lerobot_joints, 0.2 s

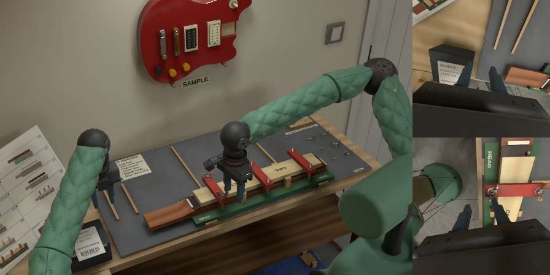R joints 119 17 -98 114 -65 80 -9, 553 137 120, 0 0 -100, 98 21 0, 47. L joints 107 73 -88 107 100 -105 35, 677 508 133, 0 0 -100, -1 -100 0, 38. Torso joints 485. Base. Camera -478 721 1150, 74 -35 -57, -44 -90 -1
{"right_j1.pos": 118.5, "right_j2.pos": 17.0, "right_j3.pos": -97.7, "right_j4.pos": 114.4, "right_j5.pos": -65.2, "right_j6.pos": 79.9, "right_j7.pos": -8.5, "right_grip.pos": 42, "left_j1.pos": 106.8, "left_j2.pos": 73.2, "left_j3.pos": -88.4, "left_j4.pos": 107.0, "left_j5.pos": 99.7, "left_j6.pos": -105.0, "left_j7.pos": 34.6, "left_grip.pos": 34, "t1.pos": 485.4, "forward.pos": 0.0, "left.pos": 0.0, "turn_left.pos": 0.0}

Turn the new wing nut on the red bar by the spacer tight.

{"right_j1.pos": 117.9, "right_j2.pos": 16.9, "right_j3.pos": -96.4, "right_j4.pos": 115.8, "right_j5.pos": -65.6, "right_j6.pos": 80.5, "right_j7.pos": -13.6, "right_grip.pos": 42, "left_j1.pos": 106.7, "left_j2.pos": 73.3, "left_j3.pos": -88.4, "left_j4.pos": 107.0, "left_j5.pos": 99.7, "left_j6.pos": -105.0, "left_j7.pos": 34.5, "left_grip.pos": 34, "t1.pos": 485.4, "forward.pos": -0.1, "left.pos": 0.0, "turn_left.pos": 0.0}
